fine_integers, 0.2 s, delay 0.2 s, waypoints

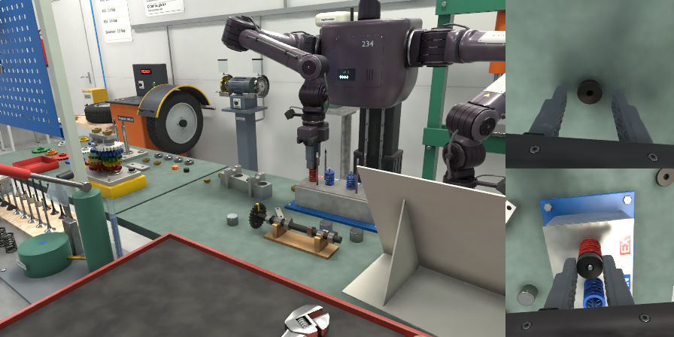R 360 -33 997, 0 0 -100, -100 1 0, 25. L 409 372 890, 0 0 -100, 100 -1 0, 45. Base. Camera 1321 495 1360, -74 -59 -32, -61 79 -5
35970,-3330,99742,22070,-22347,22,2527,40898,37245,88968,-22302,-22119,-77,4546,0,0,0

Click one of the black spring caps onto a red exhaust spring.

35995,-3347,99292,22211,-22264,-39,0,40917,37211,88569,-22281,-22166,-5,4546,44,7,2
